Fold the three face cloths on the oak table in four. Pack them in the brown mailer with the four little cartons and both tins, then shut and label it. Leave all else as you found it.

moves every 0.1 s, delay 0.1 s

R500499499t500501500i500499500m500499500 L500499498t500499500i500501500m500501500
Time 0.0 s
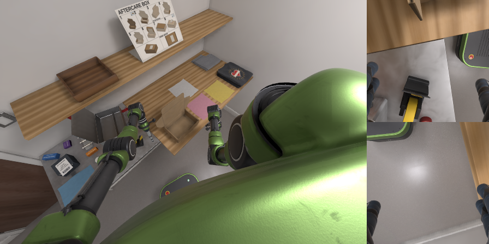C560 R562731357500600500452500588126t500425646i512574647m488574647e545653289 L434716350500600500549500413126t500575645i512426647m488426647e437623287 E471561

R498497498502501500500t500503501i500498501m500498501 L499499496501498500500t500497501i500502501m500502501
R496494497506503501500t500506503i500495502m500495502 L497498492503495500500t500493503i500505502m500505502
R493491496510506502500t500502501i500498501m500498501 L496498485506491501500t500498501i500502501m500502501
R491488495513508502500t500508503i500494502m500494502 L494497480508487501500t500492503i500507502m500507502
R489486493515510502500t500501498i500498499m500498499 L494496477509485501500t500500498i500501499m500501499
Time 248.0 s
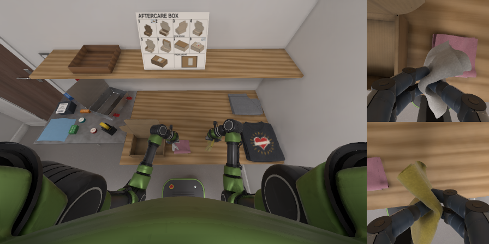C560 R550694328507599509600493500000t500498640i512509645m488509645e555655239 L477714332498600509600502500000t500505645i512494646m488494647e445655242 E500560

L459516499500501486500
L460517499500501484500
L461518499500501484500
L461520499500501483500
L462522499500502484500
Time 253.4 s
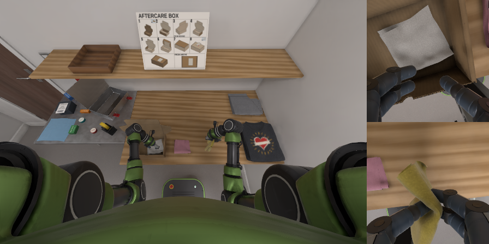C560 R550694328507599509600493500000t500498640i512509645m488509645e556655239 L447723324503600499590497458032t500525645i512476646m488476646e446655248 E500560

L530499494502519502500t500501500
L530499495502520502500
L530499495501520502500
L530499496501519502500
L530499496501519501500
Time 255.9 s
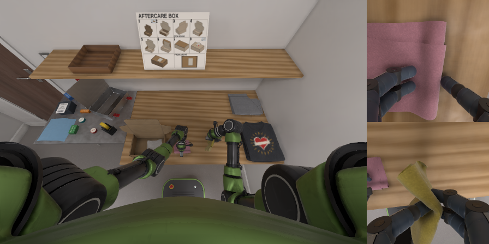C560 R550694328507599509600493500000t500498640i512509645m488509645e555655239 L498749325500600496500496400032t500526645i512476646m488476646e464646281 E500560

L500501497t500502500i500496501m500496501
L500501494i500495502m500495502
L499501489t500504500i500492502m500492502
L499501485i500492502m500492502
L499502482t500504500i500491501m500491501
L499503481
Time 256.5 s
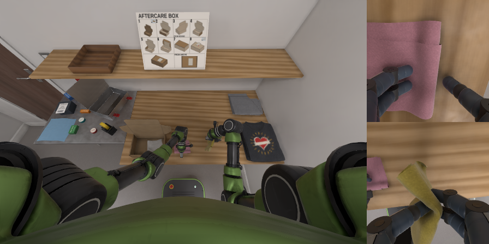C560 R550694328507599509600493500000t500498640i512509645m488509645e555655239 L498748323500600497500497400044t500530645i512468647m488469647e462648276 E500560

L499503481t500504500i500495500m500494500
L498503480m500497500
L498503479t500505500i500497499m500497499
L498502479i500499499
L498502478t500505500i500499499m500498499
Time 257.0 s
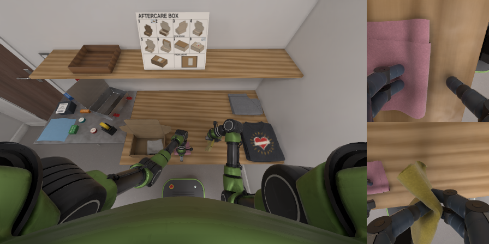C560 R550694328507599509600493500000t500498640i512509645m488509645e555655239 L498748316500600497500497400057t500534645i512460647m488460647e460651270 E500560

L499502479t500504500m500499500
L499502479499500500500t500505500i500498500m500498500
L499502479t500504500i500499501
L498502479501500500500t500499500
L498504482507500500500t500494500i500506501m500505501
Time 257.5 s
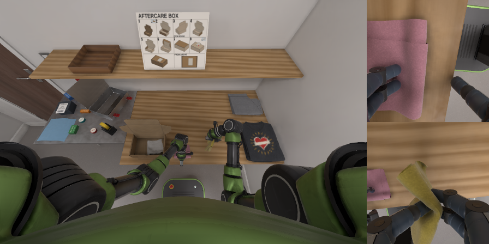C560 R550694328507599509600493500000t500498640i512509645m488509645e555655239 L498749309500600498500498400068t500541645i512455646m488455646e457653263 E500560

L498507484513500500500t500496500i500505500
L499508487517500501500
L498508488519499500500t500497500i500510500m500505500
L498507489519499500500i500510500
L498507490519500500500t500495500i500512500m500511500
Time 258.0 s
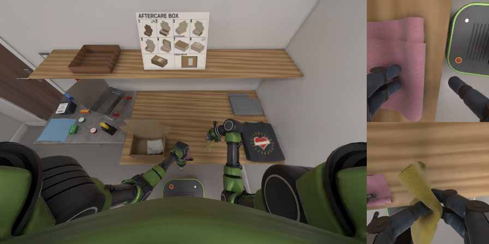C560 R550694328507599509600493500000t500498640i512509645m488509645e555655239 L498751304499598517499517402062t500537645i512458646m488457646e449655251 E500560

L499506490519500500500t500496499i500503500m500503500
L499506490519500500500t500499500i500500501
L499505490520500500500t500496500i500499500m500505500
L499504492520500499500t500496500m500511500
L499502492520500499500t500495500m500512500
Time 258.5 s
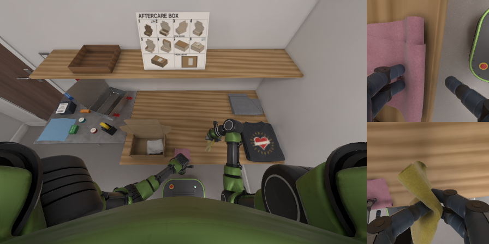C560 R550694328507599509600493500000t500498640i512509645m488509645e555655239 L497753300499588548499548412051t500531645i512461647m488464647e439654241 E500560

L499502492520500499500t500495500m500512500
L500502492520500500500t500496500m500505500
L500503492520500500500t500496500m500505500
L500502492520501499500t500496500m500506499
L500502493518501499500t500496500
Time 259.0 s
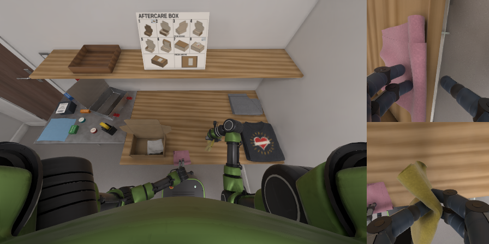C560 R550694328507599509600493500000t500498640i512509645m488509645e555655239 L497754298499569572500572431039t500524645i512462647m488474647e433654241 E500560

L500501495512501499500m500506500
Lt500496499i500505500m500504499
Lt500500501i500501500m500501500
Lt500500501i500509500m500503500
Lt500501501i500512500
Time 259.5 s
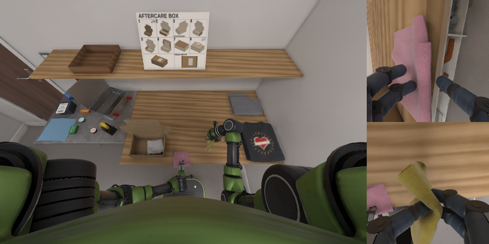C560 R550694328507599509600493500000t500498640i512509645m488509645e555655239 L498754297500559581500581441032t500520645i512464647m488478647e433654243 E500560

Li500512500
Li500512500
Lt500490497i500503499m500509498
L500498500498500500500t500495500i500504500m500507500
L500496500497500500500t500495500i500505500m500502499
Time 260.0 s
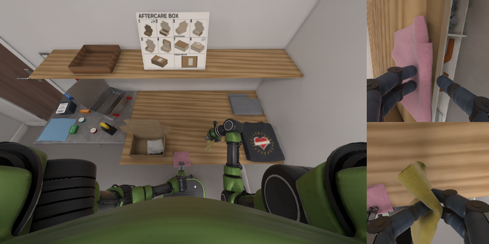C560 R550694328507599509600493500000t500498640i512509645m488509645e555655239 L498754297500559581500581441022t500517645i512477646m488479647e432654243 E500560

L499496499501500500500t500501500i500502500m500503499
L499498497508500500500t500492497i500506498m500509497
L500498495513500500500t500496500i500505500m500505500
L501498495515500500500m500504500
L501497496512500500500t500499502m500503501
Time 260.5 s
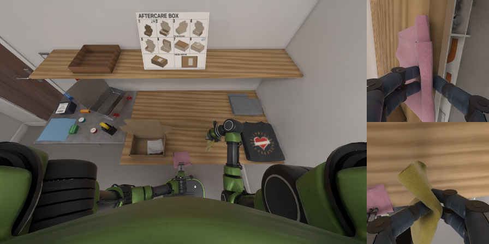C560 R550694328507599509600493500000t500498640i512509645m488509645e555655239 L497753296500554584499584446010t500511644i512483646m488485646e432654243 E500560

L501497497509500499500t500497500i500504500m500504500
L500497498505500499500t500496500i500505500m500505500
L500498499503500500500t500495500i500505500m500505500
L500499499t500496500i500505500m500505500
Lt500495500i500505500m500505500
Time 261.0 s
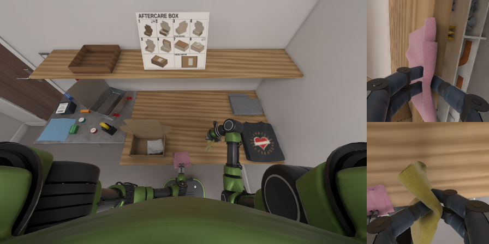C560 R550694328507599509600493500000t500498640i512509645m488509645e555655239 L497752296500543591500591457001t500508645i512488647m488490647e434654245 E500560

Lt500495500i500505500m500506500
Lt500494499i500506499m500507499
Lt500498499i500507499m500508499
Li500508499m500504498
Lt500490496i500507497m500509496
Lt500480490i500513493m500515492
Lt500472484i500520489m500522489
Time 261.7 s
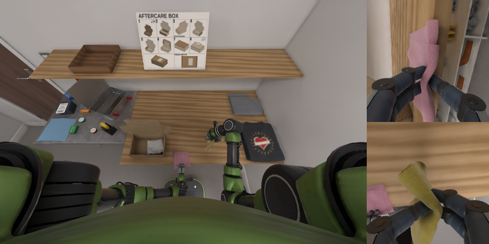C560 R550694328507599509600493500000t500498640i512509645m488509645e555655239 L498751296500542591500591458000t500507647i512492648m488492648e434654245 E500560

Lt500473483i500521489m500523488
hold
Lt500475484
L499495501497500500500
L499486502493500500500
L499475505488500500500
L499465507485499500500
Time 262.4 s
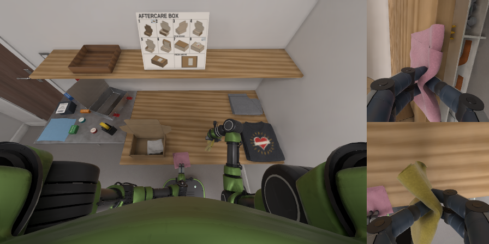C560 R550694328507599509600493500000t500498640i512509645m488509645e555655239 L498750296500545589500589455000t500504646i512493647m488492647e432654245 E500560

L500460509483498499500
L500459510482496499500
L501459512483493498500
L501460513484491498500
L500462514485489498500
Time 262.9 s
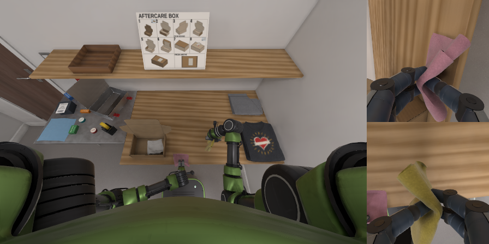C560 R550694328507599509600493500000t500498640i512509645m488509645e556655239 L498734300497566575503575434000t500503645i512492647m488492647e425652238 E500560

L500464514485489499500
L500469515485489498500
L500475515485488498500
L499483514488486497500
L499488514492484496500t500476485
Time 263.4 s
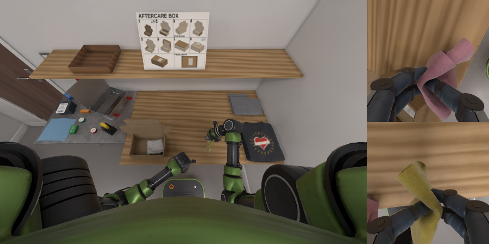C560 R550694328507599509600493500000t500498640i512509645m488509645e555655239 L497719306488583554519555419000t500503645i512492647m488493647e434654237 E500560

L498491513494483495500
L497492512495482495500
L497493512496482494500
L497493512497482494500
L497494512497482494500
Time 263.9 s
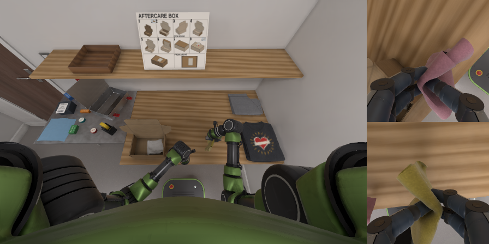C560 R550694328507599509600493500000t500498640i512509645m488509645e555655239 L496716311483589543542546422000t500503645i512492647m488493647e439654239 E500560

L497494513496482494500
L496494512496481494500
L495495512496481494500
L495495512496482494500
L495495512496482494500
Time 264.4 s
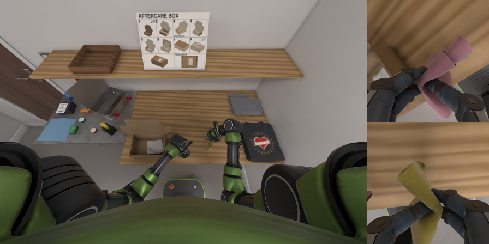C560 R550694328507599509600493500000t500498640i512509645m488509645e555655239 L495713317480593531568536436000t500503645i512492647m488493647e442655242 E500560

L495495512496482494500
L494496512496482494500
L494496512497482494500
L494496512497482494500
L493497512497482494500
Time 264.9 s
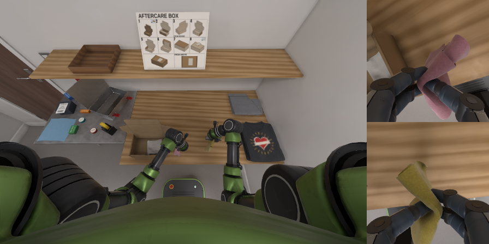C560 R550694328507599509600493500000t500498640i512509645m488509645e555655239 L492712323482596520586525455000t500503645i512492647m488493647e445655244 E500560

L492497511496482494500
L492498511496482494500
L492498511496482494500
L492498511496482494500
L491498512496482494500
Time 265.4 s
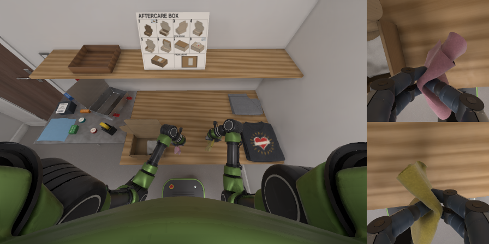C560 R550694328507599509600493500000t500498640i512509645m488509645e555655239 L490711327486599511596516477000t500503645i512492647m488493647e446655246 E500560

L492499510497484494500
L493499508498487495500
L496500504499491497500
L498499501499495499500
hold
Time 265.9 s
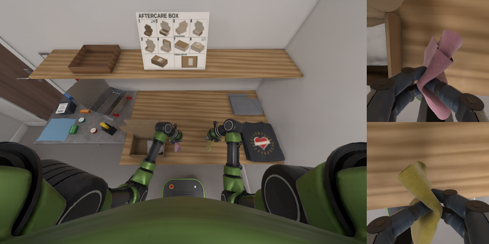C560 R550694328507599509600493500000t500498640i512509645m488509645e555655239 L487711332493600503600507499000t500503645i512492647m488493647e446655248 E500560

hold
hold
hold
hold
L499500499
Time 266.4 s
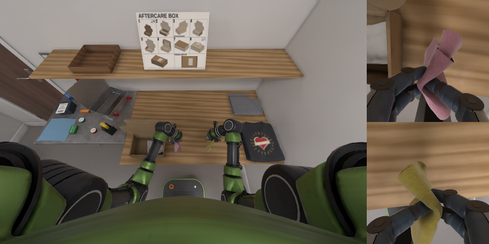C560 R550694328507599509600493500000t500498640i512509645m488509645e555655239 L487711332493600503600507500000t500503645i512492647m488493647e446655248 E500560

hold
hold
hold
hold
hold
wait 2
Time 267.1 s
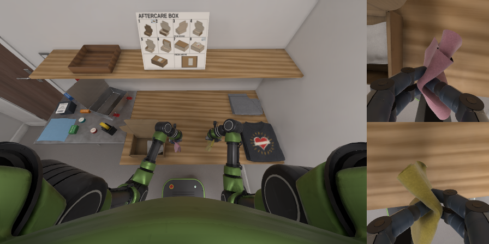C560 R550694328507599509600493500000t500498640i512509645m488509645e555655239 L486711332493600503600507500000t500503645i512492647m488493647e446655248 E500560

L484505499500500498500
L469510499500500495500
L459515499500500492500
L458516499501500489500
L459516499501500486500
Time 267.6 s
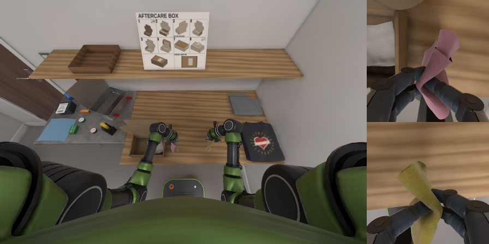C560 R550694328507599509600493500000t500498640i512509645m488509645e555655239 L477714332499600503600501500000t500503645i512492647m488493647e445655245 E500560

L460517499500500484500
L461518499500501483500
L461519499500501483500
L462520499500501483500
L463522500500500484500
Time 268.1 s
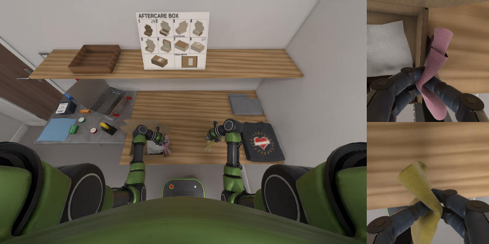C560 R550694328507599509600493500000t500498640i512509645m488509645e555655239 L462722332522598503598478499000t500503645i512492647m488493647e446655247 E500560

L465523499500500485500
L466525499500500486500
L468525499500501488500
L471524499500501491500
L474522499500500494500
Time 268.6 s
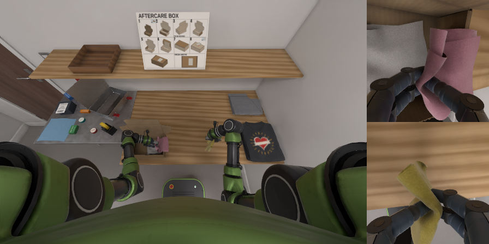C560 R550694328507599509600493500000t500498640i512509645m488509645e556655239 L445733332546589503589454498000t500503645i512492647m488493647e438653262 E500560

L477520499500500496500
L479517499
L481514499
L483511499
L486508499
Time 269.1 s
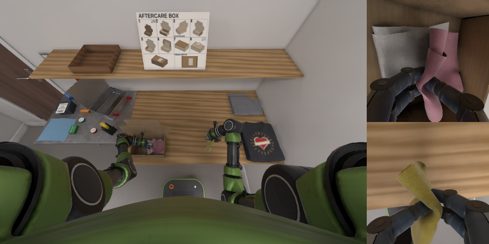C560 R550694328507599509600493500000t500498640i512509645m488509645e556655239 L436741332551586503586450498000t500503645i512492647m488493647e429649273 E500560

L491505499
hold
hold
hold
hold
hold
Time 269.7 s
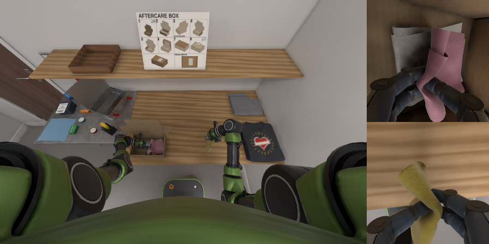C560 R550694328507599509600493500000t500498640i512509645m488509645e556655239 L433743332550587503587450498000t500503645i512492647m488493647e426648276 E500560

hold
L501499499
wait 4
L497501500500500504500t500479488i500518491m500519490
L494503500500500508500t500490494i500511495m500511494
L492502500500499512500t500507499i500498498m500497498
L491500500500499513500t500507500i500500499m500499499
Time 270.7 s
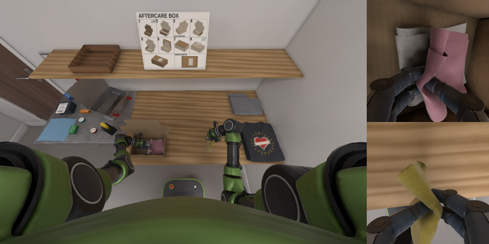C560 R550694328507599509600493500000t500498640i512509645m488509645e556655239 L431744332545589502589455498000t500503645i512492647m488493647e428649274 E500560

L490498499500499514500t500516501i500490499m500490499
L490496499500500514500t500510502i500494501m500494501
L490493499500500514500t500511501i500490501m500490501
L491488499500500513500t500504500i500496500m500495500
L494477499500499512500t500506500i500493500m500493500
